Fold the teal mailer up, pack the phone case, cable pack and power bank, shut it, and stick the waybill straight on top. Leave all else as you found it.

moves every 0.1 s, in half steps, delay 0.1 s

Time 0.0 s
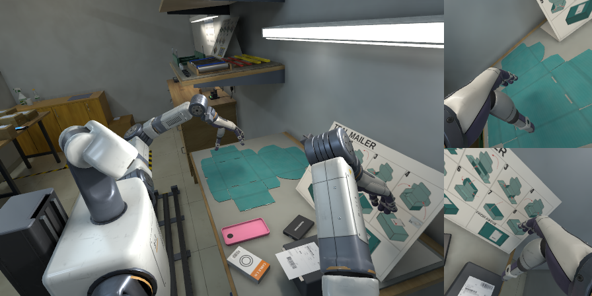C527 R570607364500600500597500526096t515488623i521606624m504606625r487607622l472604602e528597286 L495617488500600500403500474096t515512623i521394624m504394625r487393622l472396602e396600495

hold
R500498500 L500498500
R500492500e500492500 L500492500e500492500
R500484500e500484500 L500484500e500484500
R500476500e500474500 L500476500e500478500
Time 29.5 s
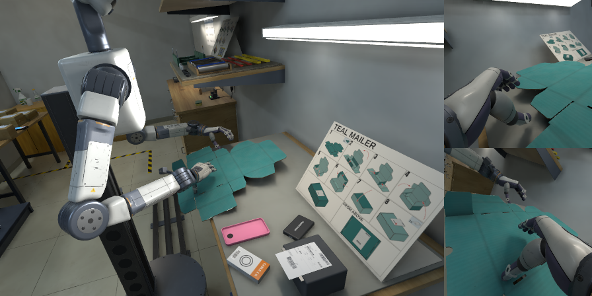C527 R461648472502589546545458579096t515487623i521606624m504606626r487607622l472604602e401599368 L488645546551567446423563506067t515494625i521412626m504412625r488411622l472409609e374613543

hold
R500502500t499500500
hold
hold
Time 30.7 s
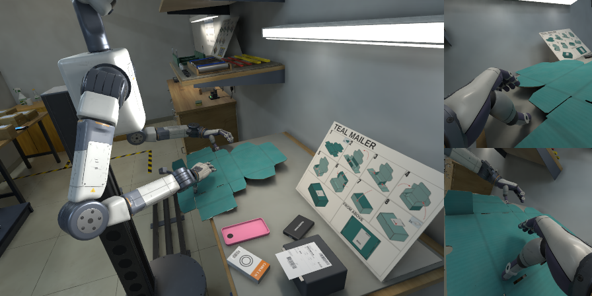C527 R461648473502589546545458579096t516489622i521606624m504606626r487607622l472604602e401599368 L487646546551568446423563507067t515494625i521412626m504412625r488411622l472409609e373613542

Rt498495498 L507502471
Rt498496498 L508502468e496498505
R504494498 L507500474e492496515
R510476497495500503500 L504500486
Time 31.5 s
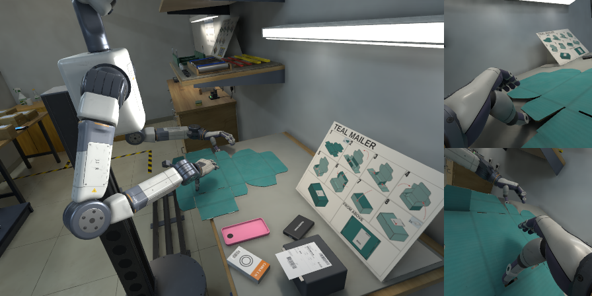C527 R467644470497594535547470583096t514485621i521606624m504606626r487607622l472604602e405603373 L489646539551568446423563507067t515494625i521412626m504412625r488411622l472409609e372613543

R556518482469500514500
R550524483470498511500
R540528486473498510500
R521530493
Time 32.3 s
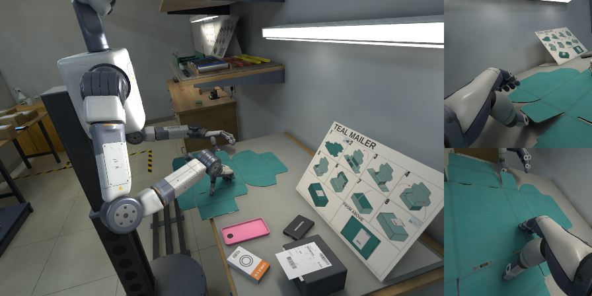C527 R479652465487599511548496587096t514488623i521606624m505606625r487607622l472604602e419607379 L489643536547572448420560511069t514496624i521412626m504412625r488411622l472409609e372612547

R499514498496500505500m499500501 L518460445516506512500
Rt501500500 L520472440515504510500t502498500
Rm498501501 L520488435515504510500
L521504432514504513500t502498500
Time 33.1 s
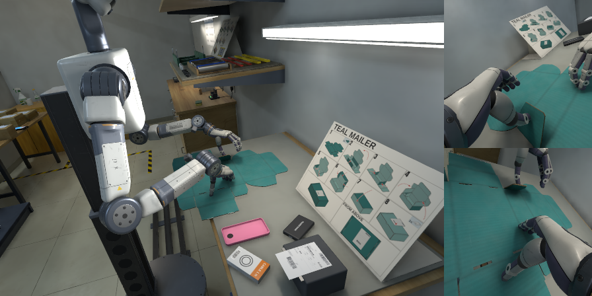C527 R479652465487599511549496587096t515488622i521606624m505606625r487607622l472604602e419607379 L496640512531588463414542528067t515494624i521412626m504412625r488411622l472409609e380614543

R497508499t500500501 L511532474509502509500t502508500i500492500m500492500r500492500l500494497e522500502
R497494499m497500501 L508488480505500504500t501510500e516498514
R494480494499500503500t500499500 L496444484503500501500t500510500l500495498e504498512
R485470481508500498500 L467424481t500507500l501500500
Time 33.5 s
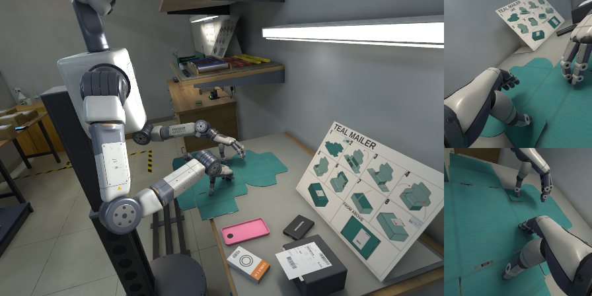C527 R479651464486599510548497587096t515489623i521606624m503607626r487607622l472604602e419607379 L497644506525592469412535532079t517500625i521405626m504406625r488405622l472405607e385614543

R471470466516498496500t500512501i500491501m502490499r500491500l500493504e460472451 L437440479505498504500t500503500
R460474454523496492500t500515501i500488501m502488499r500488500l500491505e446458436 L415486481516494514500t499498500l500499500
R455480449527496490500t500513501i500487500m502490499r500488500l501491504 L409532487525492521500e438496476
R457484448528496492500i500496500m501490500r500490500l501492503 L410556489528492523500t499497500l500499500e441492491
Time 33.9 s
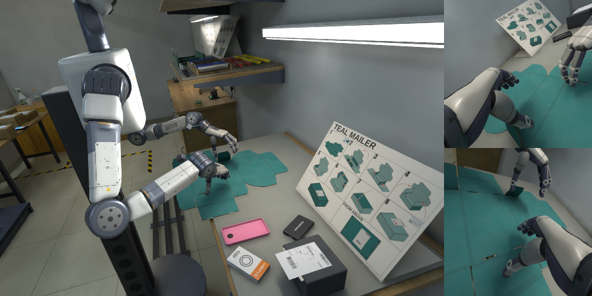C527 R473644458490597523546484587082t515499624i521595625m504596625r488597622l472597606e408598366 L484635502520595477409526532085t516504625i521404626m504404625r488403622l473403606e373614539

R458486447528496492500i500495500m500495500r500495500l500498501 L415562493528492523500e445490486
R459486449528496492500t500501498m500495500r500497500l500497501 L426560494526492523500e454492481
R458488450527498490500t500503500i500493500m500497500l500498501 L442558492521492518500e467492486
R461490453525498491500t500502500i500499500m500498500r500499500 L468550495e481496494
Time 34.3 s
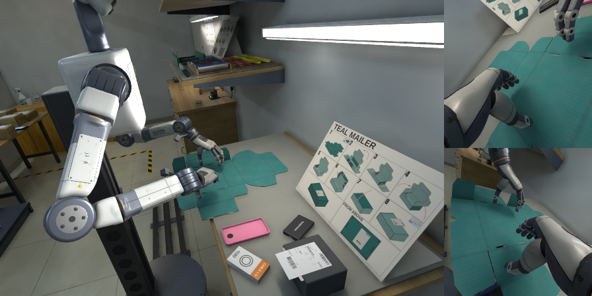C527 R464641447495591542542464583069t515504624i521588625m504589625r488590622l473591608e399583352 L466648501504600496404505529083t515502625i521404626m504404625r488403622l473403606e363612536

R467490459521498493500 L488536499e492498498
R474490468520498494500 L499520503
R483494480513498495500
R493498490
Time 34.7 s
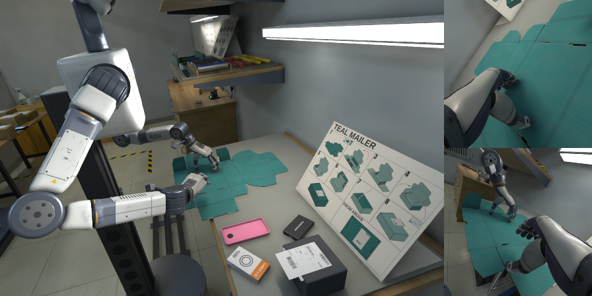C527 R457638439499584555539450577067t515506625i521588625m504588625r488589622l473590609e387580354 L464652501502600499404502528084t515503624i521404626m504404625r488403622l473403606e363612535

hold
hold
Lt500498500
hold
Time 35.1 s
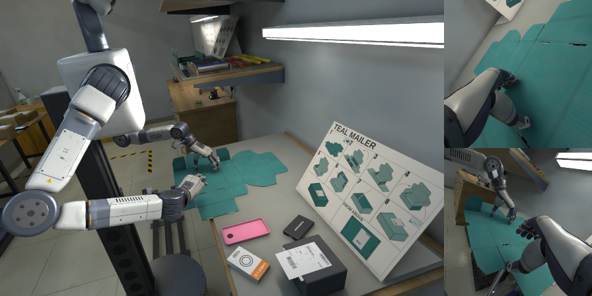C527 R457638439500583556539449577067t515506625i521588625m504588625r488589622l473590609e387580354 L464652501502600499404502528084t515504624i521404626m504404625r488403622l473403606e363612535

hold
R502502504 Lt500497501
Lm500499501
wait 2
R504526498 Lt500497501
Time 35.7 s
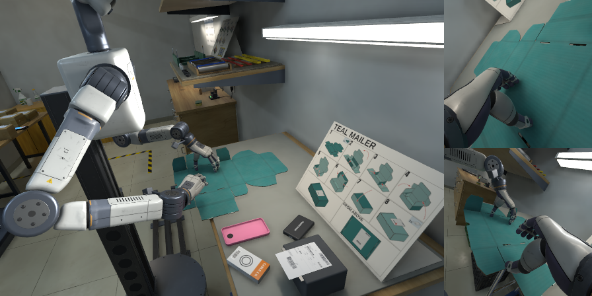C527 R457638439500583556539449577067t515506625i521588625m504588625r488589622l473590609e387580354 L464652501502600500404502528084t515503624i521404626m504404625r488403622l473403606e363612535

R505554497
R504574503
R499578512500498500500 Lt500496500m500501500
R494556531 Lt500491501i500503500m500502500
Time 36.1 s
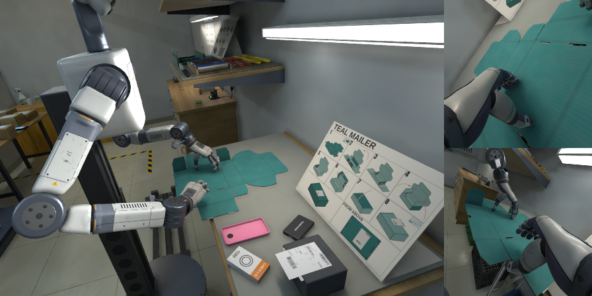C527 R457650439499583556538449577067t515506625i521588625m504588625r488589622l473590609e387588361 L464652501502600500404502528084t515503625i521404626m504404625r488403622l473403606e363612535

R491520543 Lt500485501i500506501m500504500
R494480535e502494492
R497454520496500500500 Lt500488501m500503500
R496440518494500501500 Lt500491501i500501500
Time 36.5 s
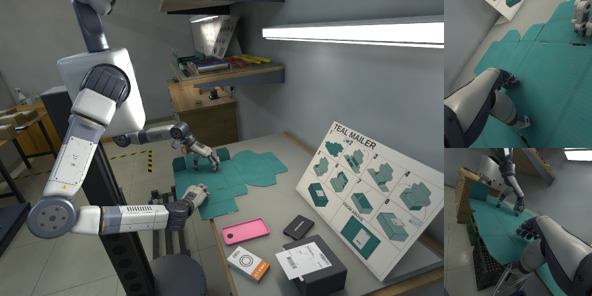C527 R455652446499583555538449577069t514504624i521588625m504588625r488589622l473590609e388588361 L463652501501600500404501528080t515502625i521407626m504405625r488403622l473403606e363612535

R495438525491500500500 Lt500493501i500500499m500501501
R493444538490500498500 L500520504t501495501i500499500m500500501
R491454548490500498500 Lt500496501i500499500
R490466558490502498500t501502500e515510503 Lt500496500m500499500
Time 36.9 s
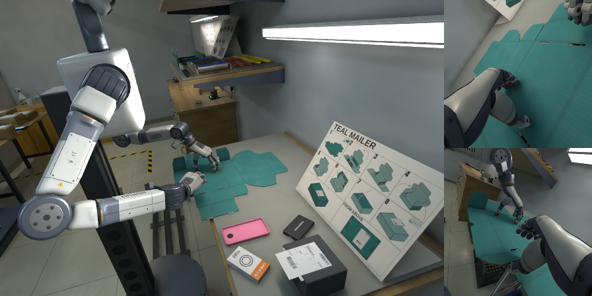C527 R454640452500587550537454581068t514505624i521588625m504588625r488589622l473590609e393583354 L464652501501600499404502528081t515502625i521407626m504406625r488403622l473403606e363612535

R488478563491502500500e493534533 Lt500497500i500499499
R485494567491502500500t502502500e473550560 Lm500498500
R485512567488500499500e467554574 Lt500497501
R487528561488500499500t502502500e470550575 Li500499500
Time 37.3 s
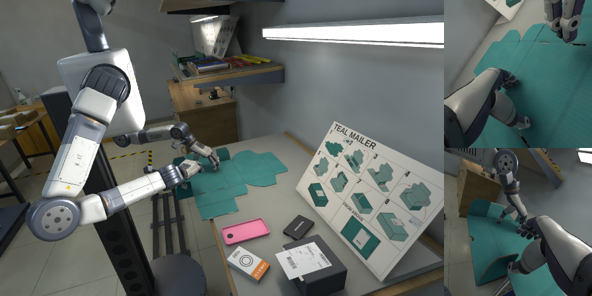C527 R451637464501590544538459583068t515505624i521588625m504588625r488589622l473590609e389592365 L464652501501600500404501528082t515503624i521406625m504406625r488403622l473403606e363612535

R490538553490500498500
R491546539490500498500 Lt500498500
R494540528491500500500
R498504522
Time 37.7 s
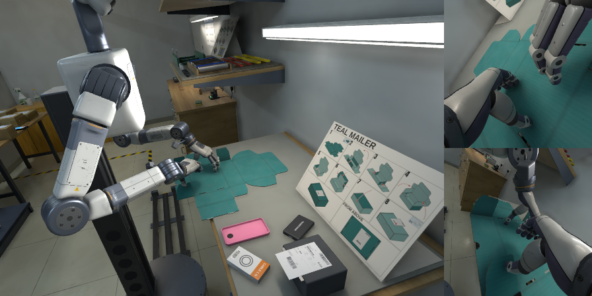C527 R448645474501593536537466586067t516506624i521588625m504588625r488589622l473590609e385599377 L464652501501600500404501528082t515503624i521405625m504407625r488403622l473403606e363612535

R500458513
R511426499t500501501e490498507
R524416481502502499500e503498494
R550428467507506501500t499499500e526498477 Lt500498501
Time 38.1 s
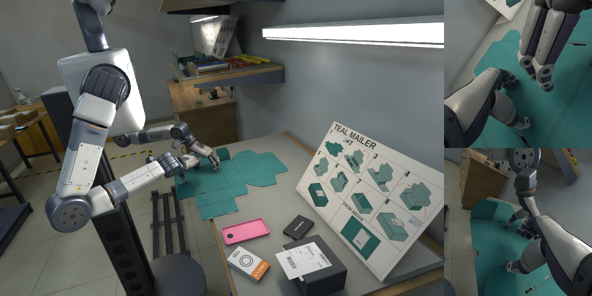C527 R449636475501593535538467586066t516507625i521588625m504588625r488589622l473590609e384600379 L464652501501600499404501528082t515503624i521405625m504406625r488403622l473403606e363612535

R576448460515512503500e543500466 L498516501
R592466460522516504500e548498468 L497496495499500494500t500500501i500498501m500497501r500499500l500499499
R599478461525518505500e547500473 L491476482496500488500t500503500i500496500m500494501r500497500l499497499
R597484462525520505500 L483470455492500477500t501505500i500495500m500494500r500495500l499496498e461486498
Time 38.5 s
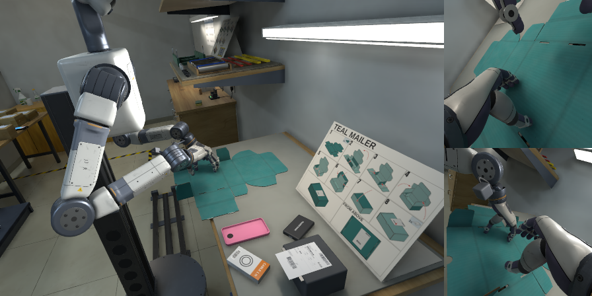C527 R465625467503589546546458578067t515506624i521588625m504588625r488589622l473590609e394600372 L463651500503600499404503527084t515502625i521403626m504404625r488403622l473404607e361611534

R594490459524520503500 L476478433490500469500l499495498e448482491
R593500458522518502500 L476496438492500472500t500502500e449482482
R594512455521518500500 L484510457494500480500
R596520456518518500500 L496520480
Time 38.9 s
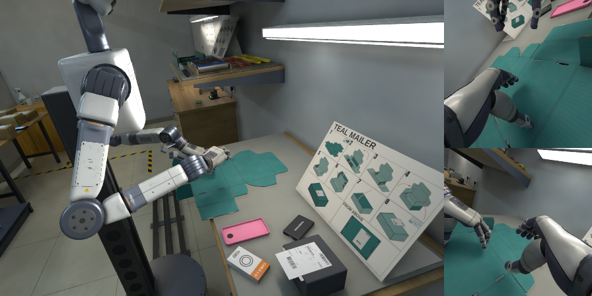C527 R485623459508580560556447563067t515506624i521588625m504588625r488589622l473590609e402601371 L459647488521598494406522527093t515507625i521399626m504399625r487398622l472400604e351608531

R595522457518518500500 L500524496
R593524458518516500500 L501516502
R583532460516516501500
R559556471512512501500
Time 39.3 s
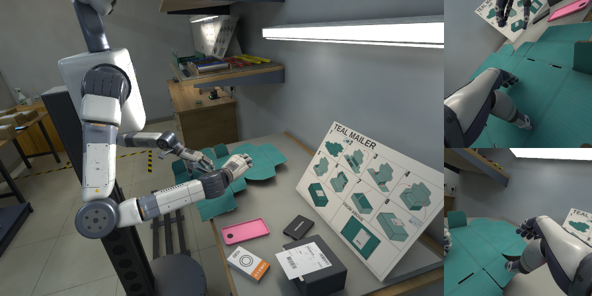C527 R505628450516571569563439548067t515506624i521588625m504588625r488589622l473590609e409606377 L459651486523597493407524527094t515508624i521399626m504399625r487398622l472399604e350608531

R533580485506506499500
R512580496
R501564502
R498538501
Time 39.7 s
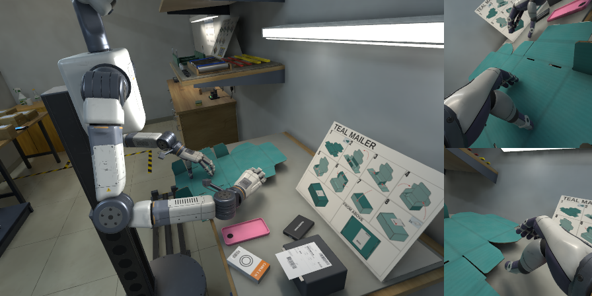C527 R512642447519568571565437543067t515506624i521588625m504588625r488589622l473590609e412610387 L459651486523597493407524527094t515508624i521399626m504399625r487398622l472399604e350608531

hold
Lt500499500
hold
hold
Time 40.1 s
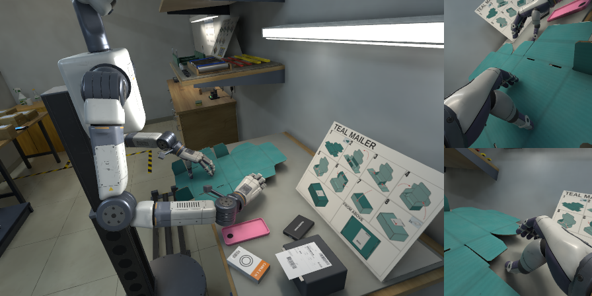C527 R512646447519568571565437543067t515506624i521588625m504588625r488589622l473590609e412611388 L459651486523597493407524527094t515508624i521399626m504399625r487398622l472399604e351608531

Lt501498500
hold
R501500497
hold
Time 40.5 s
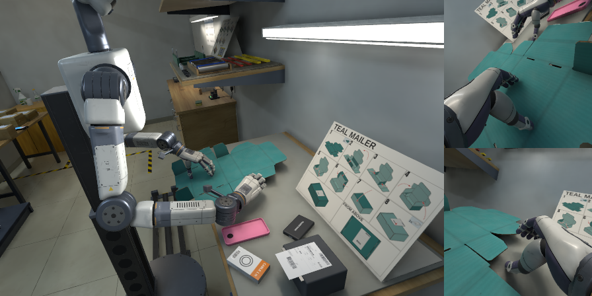C527 R512646447519568571565437543067t515506624i521588625m504588625r488589622l473590609e412610388 L459651486523597493407524527094t515508624i521399626m504399625r487398622l472399604e351608531

hold
R500502500 Lt501498501
hold
R498500508 Lt501497501
R495500521
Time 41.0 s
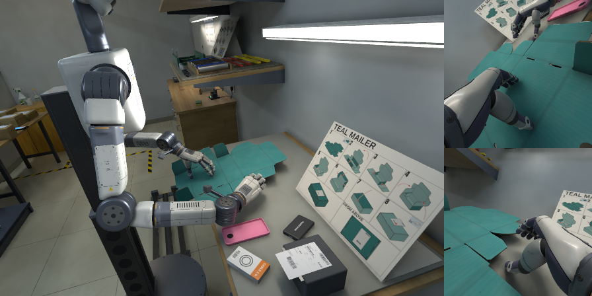C527 R512646447519568571565437543067t515506624i521588625m504588625r488589622l473590609e412611388 L459651486523597493407524527094t515508624i521399626m504399625r487398622l472399604e351608531

R494502531
R494502535
R494502528 L503492505t500494500i500504499m500505500r500505500l500502501
L506474511502500504500i500504500
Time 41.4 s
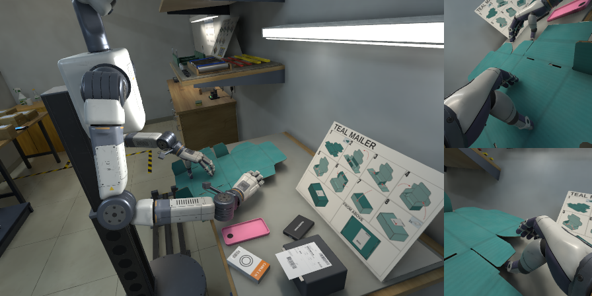C527 R510646454519568571565437543067t515506624i521588625m504588625r488589622l473590609e411611390 L459650487523597493407524527090t515506624i521401626m504400625r488400622l472400605e351608531

L514472527504500512500i500503499l500502501
R501502502t500499500 L523490547505500522500t500493501i500503501m500503500l501502501
L526512557507500526500t500501500i500501500m500501500
R501500502 L521524552506500524500t500502500
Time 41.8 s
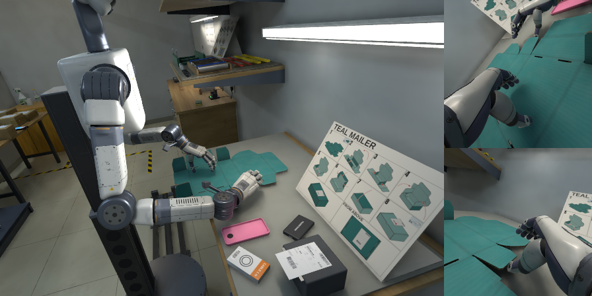C527 R510646454519568571565437543067t515506624i521588625m504588625r488589622l473590609e411611390 L462648495510599497404510527079t515499625i521405626m504405625r488403622l472402606e359611536

L514530535505500518500m500499500
L507530517
R497492511496500500500t500498500 L502524504
R495474530486496503500 Lt499499500
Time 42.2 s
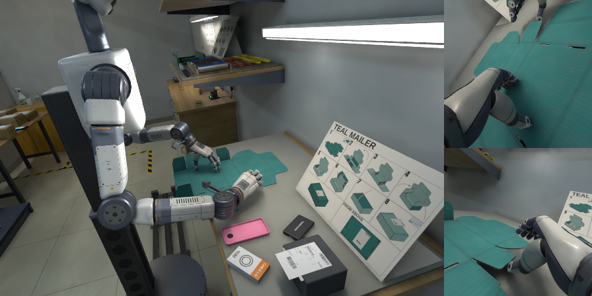C527 R510645455519569570565438544068t514505624i521588625m504588625r488589622l473590609e411611390 L464652500502600499404502527084t516504624i521404625m504405625r488403622l473403606e365612539

R493460547480494504500t501499500 Lt499498500
R492454557480494504500t502501500 Lm500498501
R490462562481494503500 Lt499497501
R488472567481496503500t502502500
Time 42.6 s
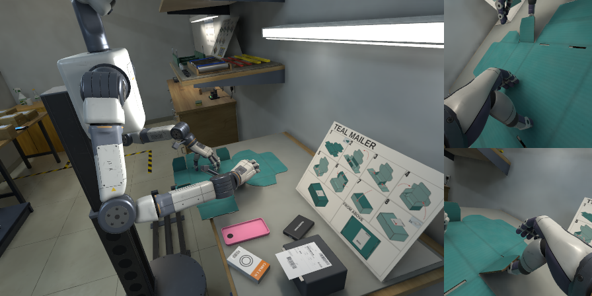C527 R507638465514579560564447555069t514504624i521588625m504588625r488589622l473590609e416609383 L464652500502600499404502527084t516504624i521404625m504405625r488403622l473403606e365612539

R486490568481496503500t502502500e513516541 Lt498496501
R486506568481496503500 Lm500497501
R488520567481496503500t503502500
R492534561481496503500 Lt498496501
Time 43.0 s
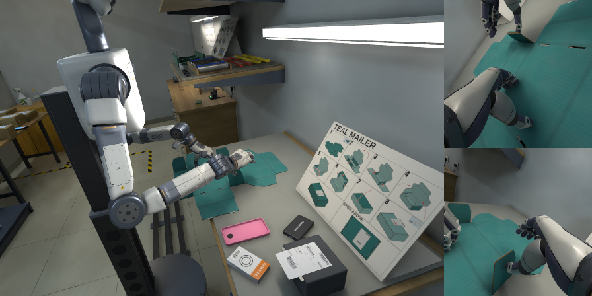C527 R504638478510587549563456564068t515505624i521588625m504588625r488589622l473590609e418612393 L464652500502600499404502527084t516504624i521404625m504405625r488403622l473403606e365612539

R492544549482496505500 Lt498496500
R496548539484498504500t501502501 Lt498496500m500497501
R496524527488496507500t501493501i500508500m500508500r500507500l500507497e519502519 Lt498495500
R500476521492492515500t500491500
